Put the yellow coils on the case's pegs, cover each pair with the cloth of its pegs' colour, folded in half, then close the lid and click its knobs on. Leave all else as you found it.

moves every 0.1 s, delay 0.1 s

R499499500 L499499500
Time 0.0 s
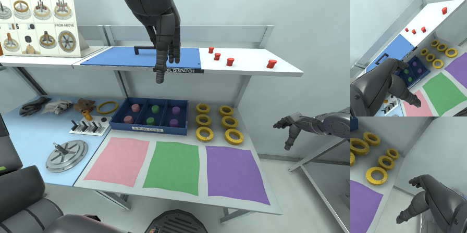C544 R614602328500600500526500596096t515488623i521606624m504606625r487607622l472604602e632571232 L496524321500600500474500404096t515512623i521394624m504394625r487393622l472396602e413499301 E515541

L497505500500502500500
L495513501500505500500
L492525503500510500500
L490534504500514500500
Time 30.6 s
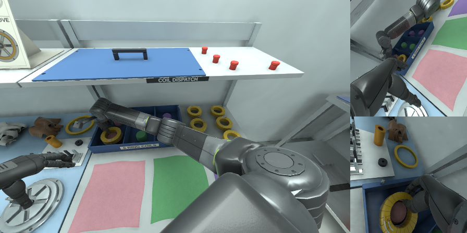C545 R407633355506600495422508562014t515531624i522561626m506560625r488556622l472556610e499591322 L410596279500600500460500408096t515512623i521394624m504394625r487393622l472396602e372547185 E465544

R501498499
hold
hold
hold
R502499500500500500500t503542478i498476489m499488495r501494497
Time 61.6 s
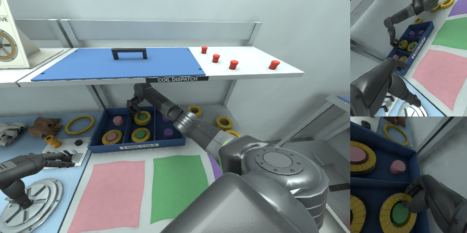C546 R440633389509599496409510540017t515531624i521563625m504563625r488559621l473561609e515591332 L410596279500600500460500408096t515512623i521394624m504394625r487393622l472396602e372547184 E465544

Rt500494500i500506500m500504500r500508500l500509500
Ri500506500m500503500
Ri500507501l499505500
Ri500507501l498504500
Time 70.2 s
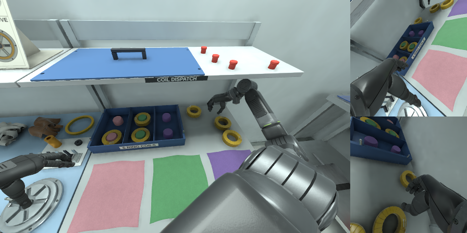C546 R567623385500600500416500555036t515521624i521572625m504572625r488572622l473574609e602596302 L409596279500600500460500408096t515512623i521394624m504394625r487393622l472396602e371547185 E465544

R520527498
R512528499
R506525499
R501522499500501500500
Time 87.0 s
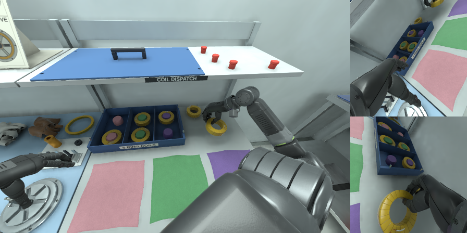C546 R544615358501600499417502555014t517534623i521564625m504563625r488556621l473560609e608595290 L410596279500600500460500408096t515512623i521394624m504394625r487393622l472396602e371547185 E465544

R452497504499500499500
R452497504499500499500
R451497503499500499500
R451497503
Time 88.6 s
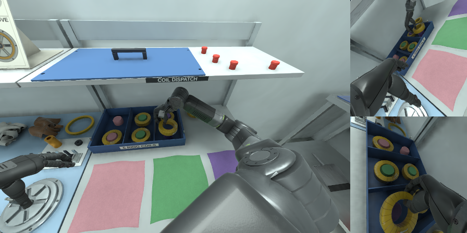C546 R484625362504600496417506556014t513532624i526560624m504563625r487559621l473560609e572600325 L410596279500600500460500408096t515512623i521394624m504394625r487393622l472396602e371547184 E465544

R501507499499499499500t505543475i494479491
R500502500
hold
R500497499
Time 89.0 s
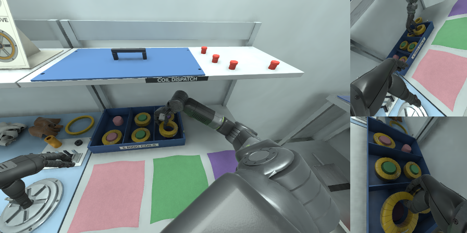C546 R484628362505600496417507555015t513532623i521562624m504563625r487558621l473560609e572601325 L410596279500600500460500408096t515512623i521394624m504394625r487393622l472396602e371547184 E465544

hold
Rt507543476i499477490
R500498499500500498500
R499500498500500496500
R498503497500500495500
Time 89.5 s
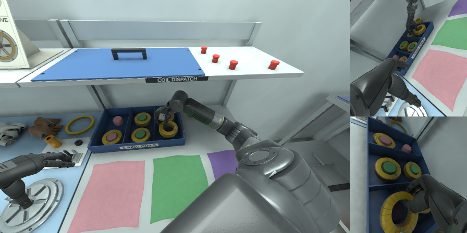C546 R484628362506600496417507555015t513532624i521562624m504563625r487558621l473560609e571601325 L410596279500600500460500408096t515512623i521394624m504394625r487393622l472396602e371547184 E465544

R498505497500500495500
R499506498500500496500
R500506499
R500505499
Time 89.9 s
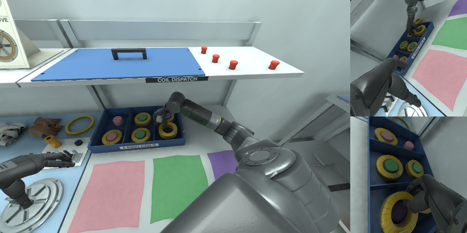C546 R484631362511599496417511555015t514532624i521562624m504563625r487557621l473560609e570602325 L410596279500600500460500408096t515512623i521394624m504394625r487393622l472396602e372547184 E465544

R500504499
R500502499
hold
R501498499
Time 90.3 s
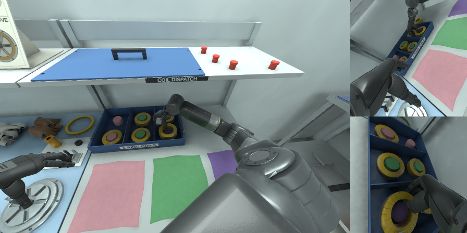C546 R484633361511599496417511555015t514532624i521562624m504563625r487557621l473560609e570603325 L410596279500600500460500408096t515512623i521394624m504394625r487393622l472396602e371547184 E465544

Rt507543475r501497499
hold
R500497500
hold
R500499499500500500500t503524491i500488496m500493498r500499500
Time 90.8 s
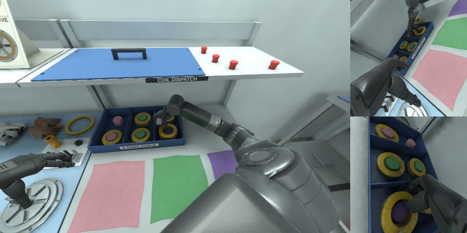C546 R484634362511599496417511555015t514532624i521562624m504563625r488557621l473560609e570603325 L410596279500600500460500408096t515512623i521394624m504394625r487393622l472396602e371547184 E465544

R500500499t499500500i500499500m500499500r500501500
Rt500499500i500501500m500501500l500501500
Rt500499500i499502500m500502500r500502500l500502500
Rt500500499i500503500m500503500r500503500l500503500
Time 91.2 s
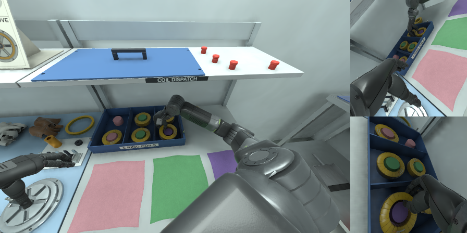C545 R484634362511599497417511555018t513529624i521562625m504563625r488558621l473560609e570603325 L410596279500600500460500408096t515512623i521394624m504394625r487393622l472396602e371547185 E465544

Rt501492500i500508500m500507500r500510501l500510500
Rt501492500m500505500r500510501l500510500
R501500499t501495501i500504501m500503500
Ri500500501
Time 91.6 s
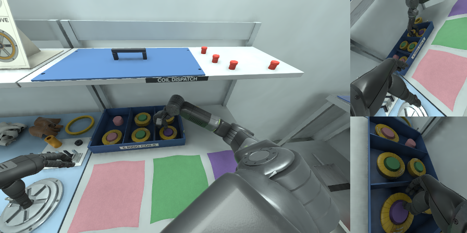C545 R484634362511599496417511555031t514524624i521570625m504569625r488568622l473571609e570603325 L410596279500600500460500408096t515512623i521394624m504394625r487393622l472396602e371547185 E465544

Rr500501500
Rr500501500
R500498500t501498500i500502500m500502500r500503500l500502500
R500490500t501497500i500503500m500503500r500504500l500503500
R501478501r500503500
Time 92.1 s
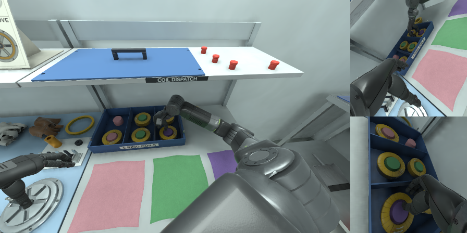C545 R484634362511599496417512555032t515523625i521570626m504570625r488571622l473573609e569602325 L410596279500600500460500408096t515512623i521394624m504394625r487393622l472396602e371547185 E465544

R507466508500501501500
R515463516500501501500
R525474527501501502500
R532488536501502502500
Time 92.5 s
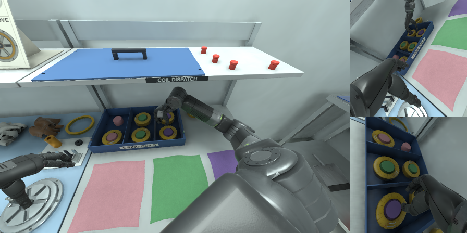C545 R487621366510599496418511556036t515521625i521572626m504572625r488573622l473575609e572597328 L410596279500600500460500408096t515512623i521394624m504394625r487393622l472396602e372547185 E465544

R537498541501502502500
R538499542501502503500
R537500541501502503500
R537500541501502502500
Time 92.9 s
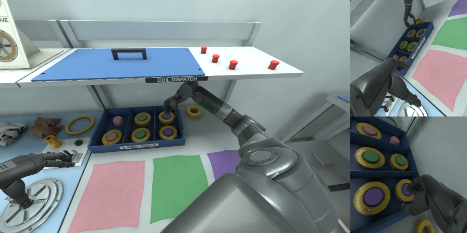C546 R501620381507600497419507558036t515521625i521572626m504572625r488573622l473575609e580592327 L410596279500600500460500408096t515512623i521394624m504394625r487393622l472396602e371547185 E465544

R536499541501502502500
R537498542502502502500
R537499541502502503500
R536501540502502503500
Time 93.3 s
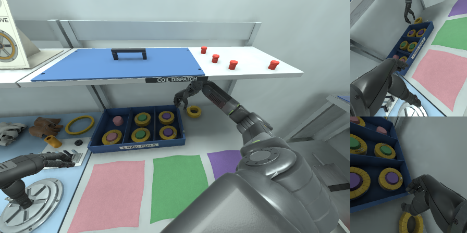C546 R516620398503600499420504560036t515521625i521572626m504572625r488573622l473575609e582589328 L410596279500600500460500408096t515512623i521394624m504394625r487393622l472396602e371547185 E465544

R534510538501502502500
R529519533501502502500
R519530521
R508534509501501500500
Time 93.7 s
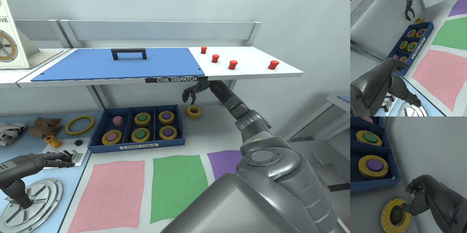C546 R529626412500600499422500562036t515521625i521572626m504572625r488573622l473575609e579589329 L410596279500600500460500408096t515512623i521394624m504394625r487393622l472396602e371547184 E465544

R501532501
R500526499
R500520499
R500515499
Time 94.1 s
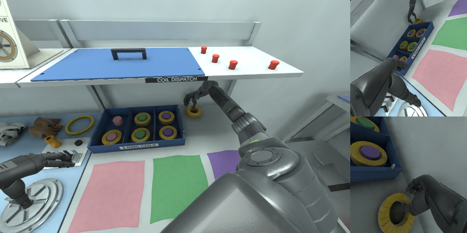C546 R530638413500600500422500563036t515521625i521572626m504572625r488573622l473575609e577593328 L410596279500600500460500408096t515512623i521394624m504394625r487393622l472396602e371547184 E465544

R499507499
hold
hold
hold
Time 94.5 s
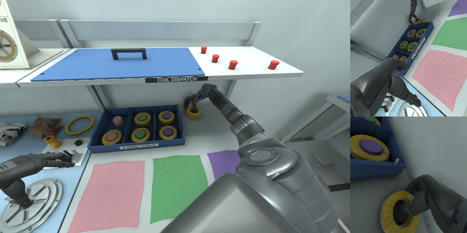C546 R529641413500600500422500563036t515521625i521572626m504572625r488573622l473575609e576594328 L410596279500600500460500408096t515512623i521394624m504394625r487393622l472396602e371547185 E465544

hold
R500499500
Rt500507500i500493500m500495500r500494500l500495500
Rt500512500i500488500m500489500r500488500l500489500
Rt500513500i500487500m500488500r500488500l500488500
Rt500508500i500493500m500490500r500494500l500490500
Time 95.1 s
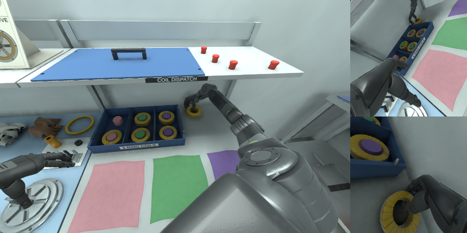C546 R529641413500600500422500563019t515530625i521563626m504565626r488563622l473565609e576594328 L410596279500600500460500408096t515512623i521394624m504394625r487393622l472396602e371547184 E465544

Rt500501499i500497499m500498499r500494500
Rt502521492i499487495m500494497l500496500
Rt505539480i499477490m501489494
Rt507549470i499471486m501485493
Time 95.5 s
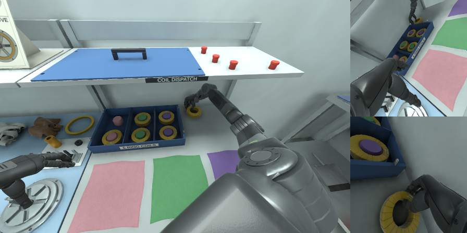C546 R530641413500600500422500563016t515532624i521562626m504564626r488558622l473559609e576594328 L410596279500600500460500408096t515512623i521394624m504394625r487393622l472396602e371547184 E465544

Rt508549468i498469484m501484492r501491496
Rt508549468i498468484m501482492r501490496l500499500
R500498499t508548469
Rt507546472i498470486m501483493r501492497
Rt506543475i498472487m500485493
Rt505538480i499475489m500486494r501493497
Rt505536482i499476490m501487494
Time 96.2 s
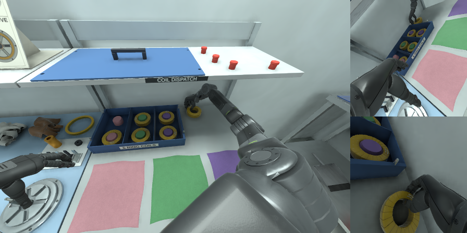C546 R530641413500600500422500562015t515533624i521562626m503564626r487557622l473558609e576594328 L410596279500600500460500408096t515512623i521394624m504394625r487393622l472396602e371547184 E465544

Rt505535484i500477491m501488495r501494498
Rt505534484
Rt502534484i494478491r500496498
R500496499t502533485i497478491m501490496r500495498
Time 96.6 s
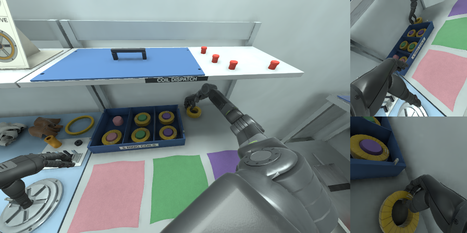C546 R530641413500600500422500563015t516532624i522562626m503563625r488557622l473558609e576594328 L410596279500600500460500408096t515512623i521394624m504394625r487393622l472396602e371547184 E465544

R500492499
R500486498t503534484i500477491m502489496
R500480498
R500473496t503536483
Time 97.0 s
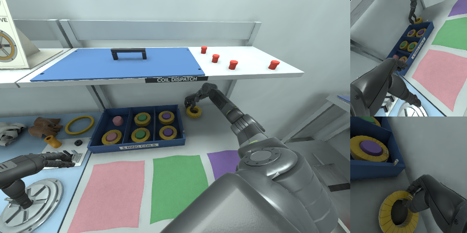C546 R530639413500600500422500563016t517531624i521562626m504562625r487555621l473558609e578593327 L410596279500600500460500408096t515512623i521394624m504394625r487393622l472396602e371547184 E465544

R500465496t501536483
R500455495t501535484i497480492m500491497r501497499
R498451494
R489454489499499499500t501533485i496481492
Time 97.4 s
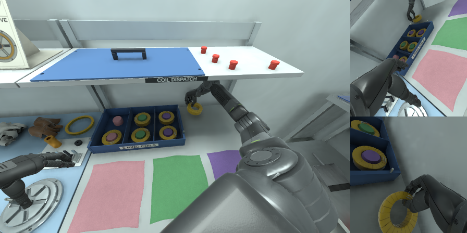C546 R530628412500600500422500563016t517531625i524561626m505562625r487555621l473558609e580589328 L410596279500600500460500408096t515512623i521394624m504394625r487393622l472396602e371547184 E465544

R478465483498498498500t501532486m500492497r500497499
R467479478498496498500i497482493
R460491476499496498500r500499499
R457498475498495498500
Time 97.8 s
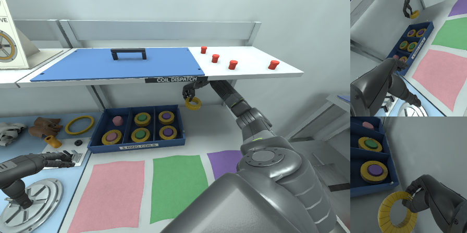C546 R521615406501600499420501560016t516531625i520561626m504562625r487554621l473558609e579587330 L409596279500600500460500408096t515512623i521394624m504394625r487393622l472396602e371547184 E465544

R457498476498496498500
R457497475498495498500t500531487
R458497475498496498500
R464497478498496499500
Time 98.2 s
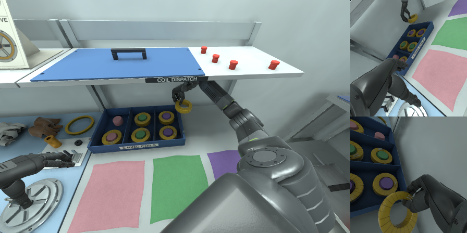C546 R504615396503600498417504555016t516530625i521561626m504562625r487555621l473558609e572590332 L410596279500600500460500408096t515512623i521394624m504394625r487393622l472396602e371547184 E465544

R471497483499497499500
R479497487499497499500t501532486m501493497
R485497490
hold
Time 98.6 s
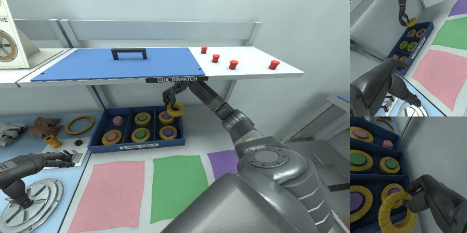C546 R493615391504600496414506551016t516530625i521561626m504562625r487555621l473558609e567591333 L410596279500600500460500408096t515512623i521394624m504394625r487393622l472396602e372547184 E465544

R497497497t501533486
hold
hold
hold
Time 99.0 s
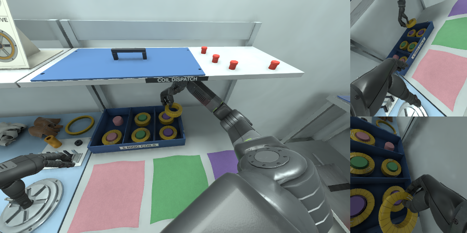C546 R492615390504600496414506551016t516530625i521561626m504562625r487555621l473558609e566592333 L410596279500600500460500408096t515512623i521394624m504394625r487393622l472396602e371547184 E465544

hold
hold
R501497498
R502497497
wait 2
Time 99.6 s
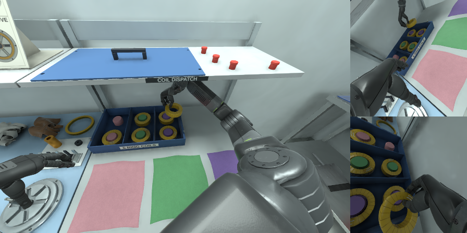C546 R492615389504600496414506551016t516530625i521561626m504562625r487555621l473558609e567592333 L410596279500600500460500408096t515512623i521394624m504394625r487393622l472396602e371547184 E465544

hold
B501501501
B505507511
B511517527
R496497499500500498500 B516526541
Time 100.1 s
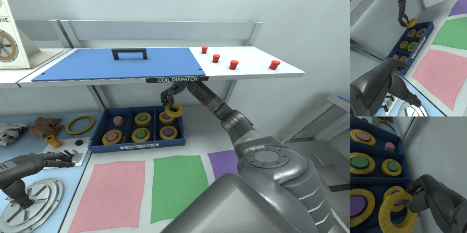C546 R491615389504600496414505551016t515530625i521561626m504562625r487555621l473558609e562592334 L409596279500600500460500408096t515512623i521394624m504394625r487393622l472396602e369547182 E465544

R493496498 B517528543
B513520531
Rt501533485r501499500
hold
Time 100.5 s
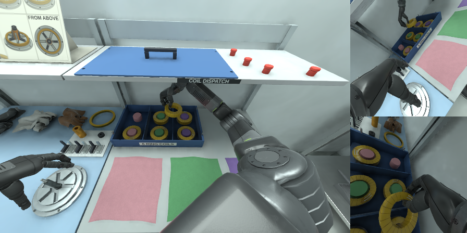C545 R492615389506600497414507551016t515530625i521561626m504562625r487556621l473558609e570592334 L410597279501600500461500408096t515512623i521394624m504394625r487393622l472396602e375547184 E465544

R513498501
Rt501534485i499481493
hold
hold
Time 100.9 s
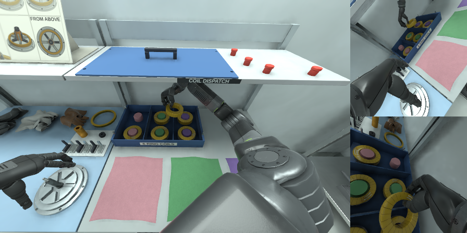C546 R491615389505600496414506551016t515530625i520561626m504562625r488556622l473558609e565592333 L409596279500600500460500408096t515512623i521394624m504394625r487393622l472396602e370547184 E465544

hold
hold
hold
hold
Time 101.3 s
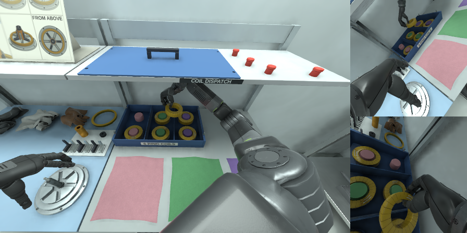C546 R492615389505600496414506551016t515530625i520561626m504562625r488556622l473558609e567592333 L410596279500600500460500408096t515512623i521394624m504394625r487393622l472396602e372547184 E465544

hold
R490497500
R479497501
R465497502
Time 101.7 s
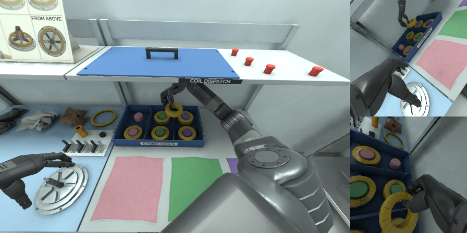C546 R490615390505600496414506551016t514530625i520561626m504562625r488556622l473558609e563592334 L410596279500600500460500408096t515512623i521394624m504394625r487393622l472396602e371547184 E465544

R457497503500500498500
R451497503t503533485i500482493r500498499
R450497503500500498500
R450497503
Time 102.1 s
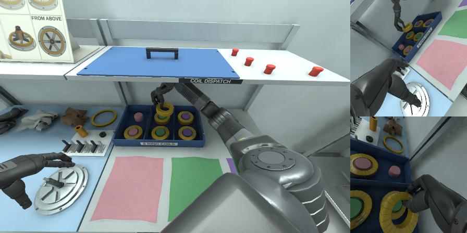C546 R473616391506600496414507551016t514530625i521561626m504563625r488557622l473558609e547591338 L410596279500600500460500408096t515512623i521394624m504394625r487393622l472396602e372547184 E465544

R451497503500500498500
R451497503
R451497503
R451497503501500499500
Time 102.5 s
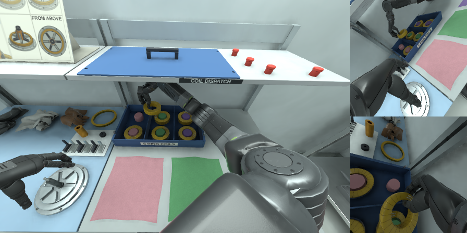C546 R454616393508600496414509551016t515530625i522560626m504563625r488557622l473558609e528586338 L410596279500600500460500408096t515512623i521394624m504394625r487393622l472396602e372547184 E465544

R453499503t504534485
R461505503
R472513502500500499500
R485518501
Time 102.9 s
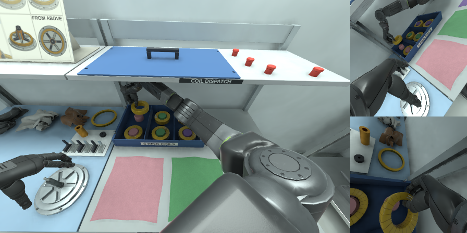C546 R436618395509600496414509551016t515530625i522561626m504562625r488557622l473558609e511578336 L410596279500600500460500408096t515512623i521394624m504394625r487393622l472396602e372547184 E465544

R494519500500500499500
R500515500
R501511499
R502504499
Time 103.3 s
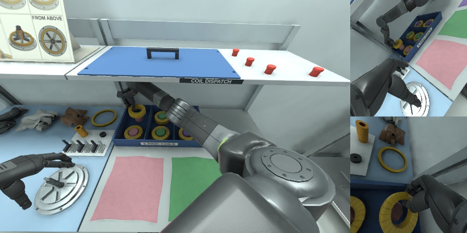C546 R433626395509599496415510551016t515530625i522561626m504562625r488557622l473558609e508579334 L410596279500600500460500408096t515512623i521394624m504394625r487393622l472396602e372547184 E465544

hold
hold
hold
hold
